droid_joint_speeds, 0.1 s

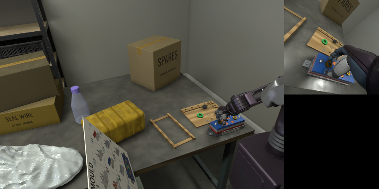R joints 116 40 -120 131 57 -72 106, 458 -100 68, 3 2 -100, 99 -12 2, 32, tips 12 17 104, 20 61 106, 5 61 105, -9 34 56, -18 33 50. Torso joints 480. Base. Camera -256 405 741, 84 -14 -52, -20 -98 -7

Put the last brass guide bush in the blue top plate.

[0.17, 0.13, 0.06, -0.15, 0.25, 0.17, -0.41, 0.62, 0.000, 0.000, 0.000, 0.000, 0.000, 0.000, 0.000, 0.000, 0.000, 0.000, 0.000, 0.000, 0.000, 0.000, 0.000, 0.000, 0.000, 0.000, 0.00]
